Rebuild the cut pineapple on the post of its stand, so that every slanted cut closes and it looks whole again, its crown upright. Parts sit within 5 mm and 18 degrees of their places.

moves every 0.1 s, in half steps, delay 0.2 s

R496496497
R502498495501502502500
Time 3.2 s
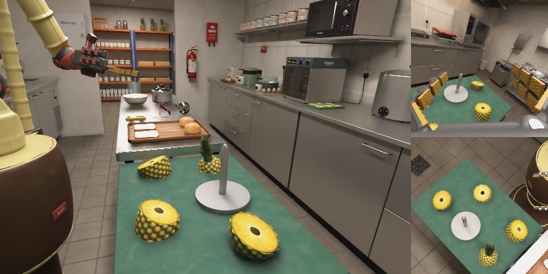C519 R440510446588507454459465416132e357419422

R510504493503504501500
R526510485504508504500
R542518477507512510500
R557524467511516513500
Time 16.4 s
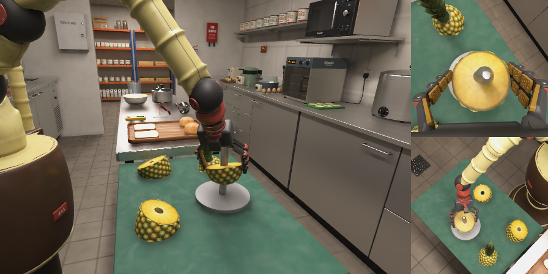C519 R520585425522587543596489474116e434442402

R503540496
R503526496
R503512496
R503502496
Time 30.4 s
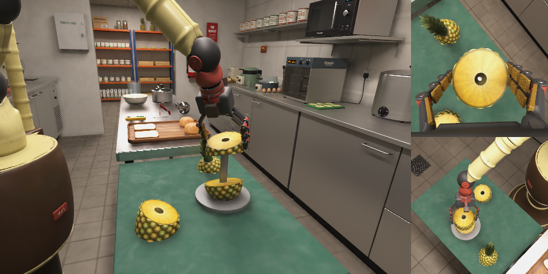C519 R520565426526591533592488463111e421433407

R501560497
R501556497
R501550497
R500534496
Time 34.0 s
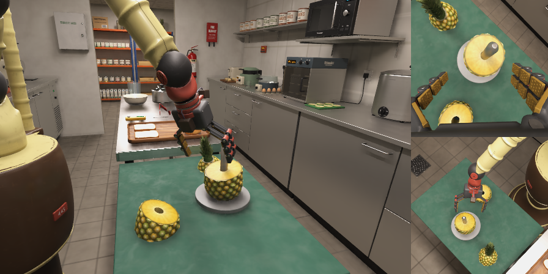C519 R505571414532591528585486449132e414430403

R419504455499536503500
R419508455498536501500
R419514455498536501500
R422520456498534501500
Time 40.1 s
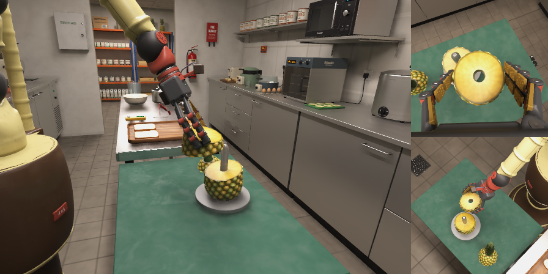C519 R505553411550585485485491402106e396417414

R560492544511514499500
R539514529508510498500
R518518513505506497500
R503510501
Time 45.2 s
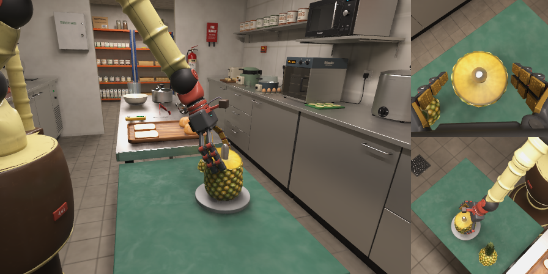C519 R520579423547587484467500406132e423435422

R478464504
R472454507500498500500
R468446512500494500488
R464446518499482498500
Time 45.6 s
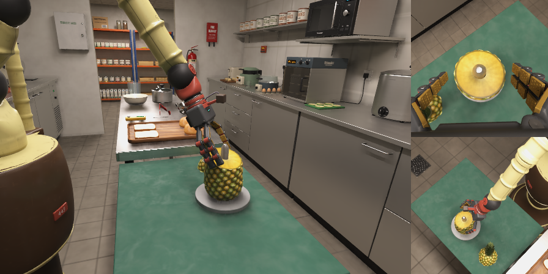C519 R518574424547587484467500406132e419431422

R462452523498470496466
R466464526498464496500
R471476528498462496460
R475484526498462496460
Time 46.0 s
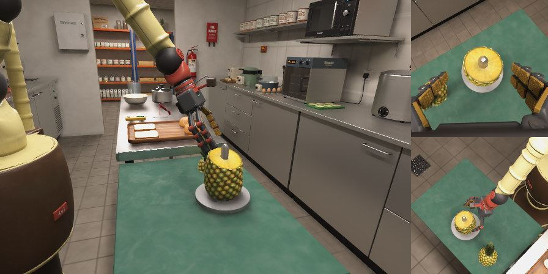C519 R511563428550586489480500402128e407423421

R477490525498462496467
R478492527500462496500
R477494530500462496500
R476498528500462496500
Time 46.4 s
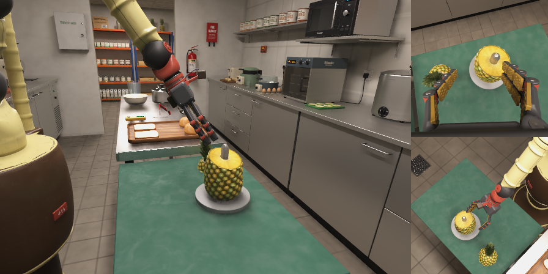C519 R506559434554584503509498400094e401420419

R479500526498462496500
R480504528498462496500
R481504530500462496500
R483504529500462496500
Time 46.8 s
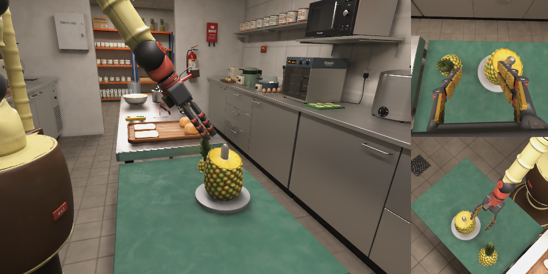C519 R502558440553583518537497407080e399419417

R482508527500462496500
R485512528500464496500
R488514529500464496500
R488518530500462496500
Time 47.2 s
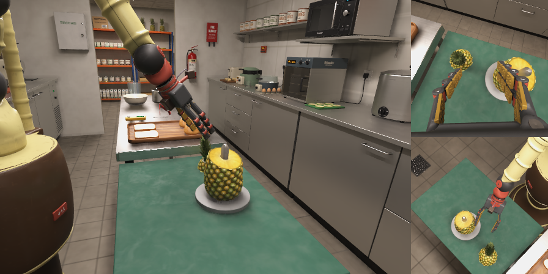C519 R499560447549581532562495421080e401420416

R490524530500462496500
R496534531500462496500
R499544534502464495500
R507552537503474496500
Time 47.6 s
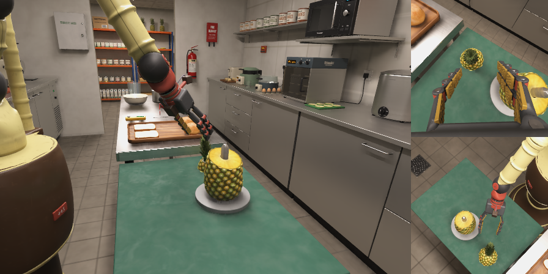C519 R497565454540580545581492442080e407423416

R513552534502484499500
R510536524502492499500
R504518513
R500504504
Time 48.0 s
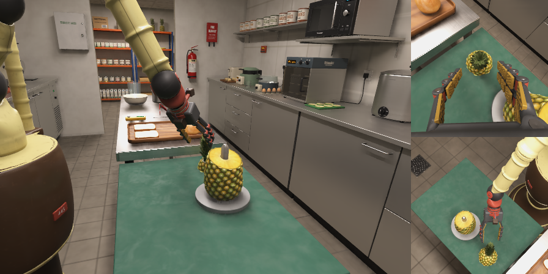C519 R499576462532579553591491459080e419432418

hold
hold
R503500501
R507504505499500498500
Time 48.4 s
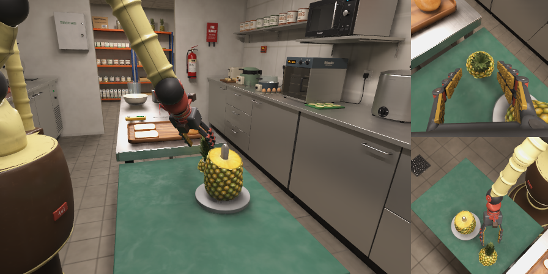C519 R499579464531578554591491460080e422434419

R511514513
R512524519e531524518
R513534525e538532521
R516536528500502500500
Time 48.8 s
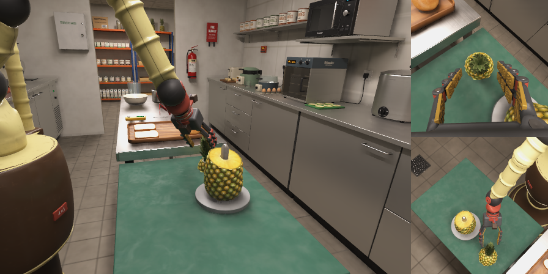C519 R501581466532578553591490460080e424436421

R512536523
R510526520
R507518514
R505514511
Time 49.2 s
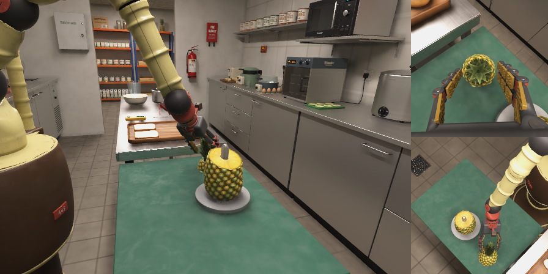C519 R505590471532579553591490460080e430443425

R503508505
R499502503
hold
R497498499
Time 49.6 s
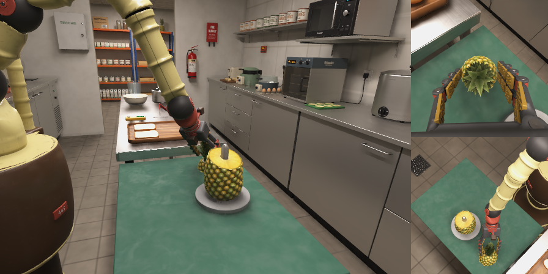C519 R507594474532579553591490460080e433446427

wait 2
R497496499500500500467
hold
R496496497
hold
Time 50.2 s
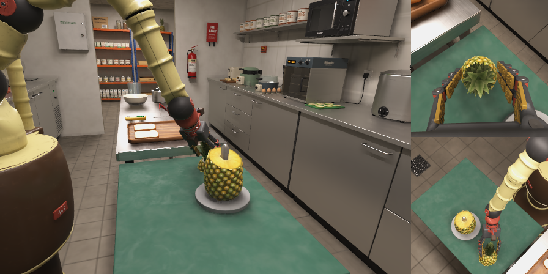C519 R507594475532579553591490460080e433447427

hold
hold
hold
hold
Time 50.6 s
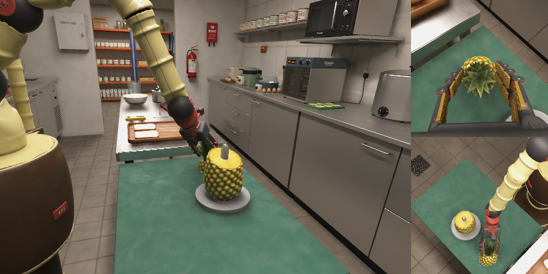C519 R507594475532579553591490460067e433446427

hold
hold
R497496499500500500491
hold
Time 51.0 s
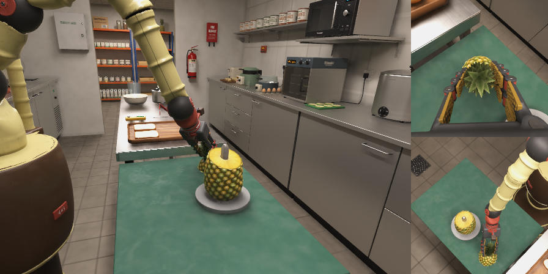C519 R507594475532579553591490460052e433446427

hold
hold
hold
R497496499500500500504
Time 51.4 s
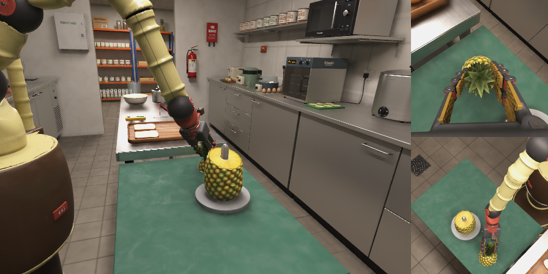C519 R507594475532579553591490460051e433446427

hold
hold
R496490497
R496482497
R499468498
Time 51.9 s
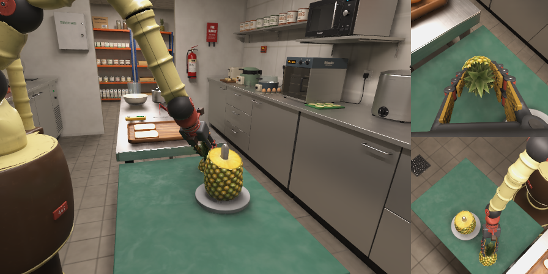C519 R507594475532579553591490460051e433446427

R498452496
R501430493499508498500
R507416487496518497500
R512412483496526497500
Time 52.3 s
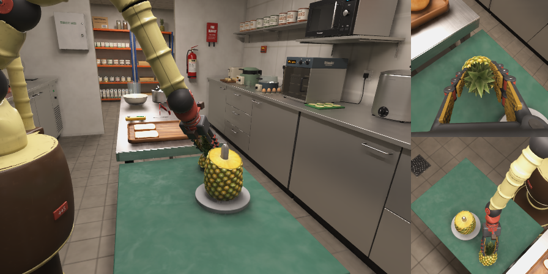C519 R507587474533579552591490459051e430443427

R516418479496534497500
R519430475496536497500
R520438472496538496500
R519442470496538497500
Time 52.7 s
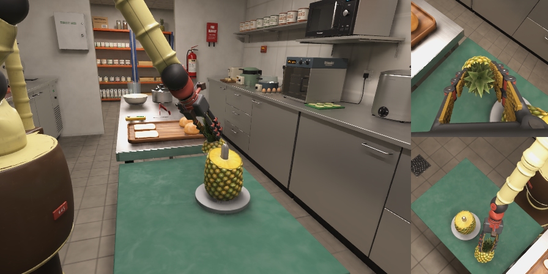C519 R510570470544580541579486441051e418431426

R513444469498538496500
R514448466498538496500
R511450463499538498500
R512454462500538500500
